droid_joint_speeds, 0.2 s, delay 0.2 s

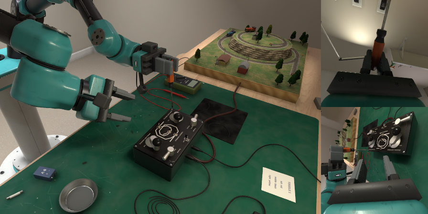R joints -1 63 37 37 47 156, 927 -160 149, 56 66 -50, 25 -71 -66, 44. L joints -18 67 52 21 -32 -37, 964 5 204, 99 -12 5, 12 99 -2, 17. Camera 1196 -489 465, -37 71 -60, 87 49 4

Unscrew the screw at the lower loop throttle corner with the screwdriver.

[0.00, 0.00, 0.00, 0.00, 0.00, 0.00, 0.53, 0.19, -0.03, 0.22, -1.77, -0.06, 1.36, 1.00]
